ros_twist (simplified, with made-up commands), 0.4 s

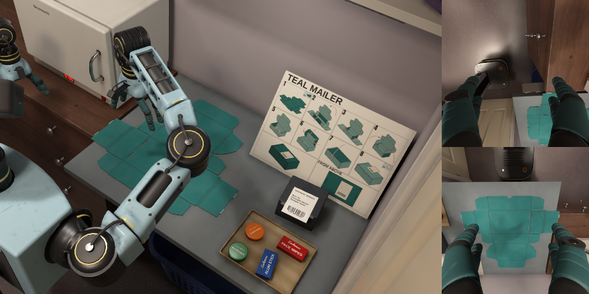R 469 16 270, 0 0 -100, 0 100 0, 112, tips 19 -66 131, 19 66 131, -19 66 131, -19 -66 131. L 385 392 159, -5 -14 -99, 99 -12 -3, 112, tips 19 66 131, 19 -66 131, -19 -66 131, -19 66 131. Base. Camera -191 -603 1139, 59 32 -74, 55 -83 9

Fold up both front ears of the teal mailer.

right_twist: {linear: {x: 0.000, y: 0.000, z: 0.000}, angular: {x: 0.00, y: 0.00, z: 0.00}}
right_gripper: {position: 0.112}
right_thumb: {thumb_x: 0.000, thumb_y: 0.000, thumb_z: 0.000}
right_index: {index_x: 0.000, index_y: 0.000, index_z: 0.000}
right_middle: {middle_x: 0.000, middle_y: 0.000, middle_z: 0.000}
right_ring: {ring_x: 0.000, ring_y: 0.000, ring_z: 0.000}
left_twist: {linear: {x: 0.061, y: -0.155, z: -0.072}, angular: {x: 0.14, y: 0.23, z: 1.48}}
left_gripper: {position: 0.112}
left_thumb: {thumb_x: 0.000, thumb_y: 0.000, thumb_z: 0.000}
left_index: {index_x: 0.000, index_y: 0.000, index_z: 0.000}
left_middle: {middle_x: 0.000, middle_y: 0.000, middle_z: 0.000}
left_ring: {ring_x: 0.000, ring_y: 0.000, ring_z: 0.000}
cmd_vel: {linear: {x: 0.000, y: 0.000}, angular: {z: 0.000}}
